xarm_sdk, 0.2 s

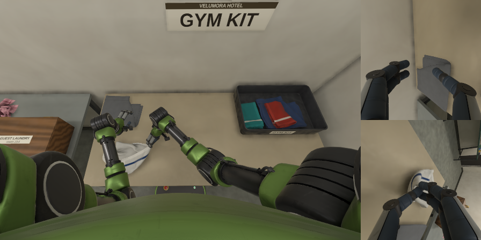R 358 170 159, -51 48 -72, -53 49 70, 0, tips 0 -5 145, 12 4 146, -12 0 146. L 498 298 224, 74 -20 -64, -63 12 -77, 46, tips 0 32 145, 12 -31 147, -12 -31 147. Base. Head 0 64. Camera 95 -7 1028, 44 0 -90, 0 -100 0
right.set_servo_cartesian([358.3, 170.0, 159.3, 135.9, 0.3, -133.0])
right.set_gripper_position(0)
right.move_thumb(0.0, -4.6, 145.0)
right.move_index(11.5, 3.9, 146.1)
right.move_middle(-11.5, 0.3, 146.0)
left.set_servo_cartesian([498.0, 298.1, 224.0, -129.8, -2.2, -103.2])
left.set_gripper_position(311)
left.move_thumb(0.0, 32.2, 145.5)
left.move_index(11.5, -31.3, 146.8)
left.move_middle(-11.5, -30.8, 146.6)
base.move(0.0, 0.0, 0.0)
head.move(-0.1, 64.0)

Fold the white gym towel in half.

right.set_servo_cartesian([358.6, 171.7, 158.9, 136.0, 0.2, -133.0])
right.move_thumb(0.0, 25.8, 124.4)
right.move_index(11.5, -20.3, 131.7)
right.move_middle(-11.5, -23.5, 130.8)
left.set_servo_cartesian([498.3, 299.9, 223.3, -129.8, -2.5, -103.3])
left.move_thumb(0.0, 32.3, 145.4)
left.move_index(11.5, -31.6, 146.7)
left.move_middle(-11.5, -30.8, 146.5)
base.move(-0.1, -5.9, 0.0)
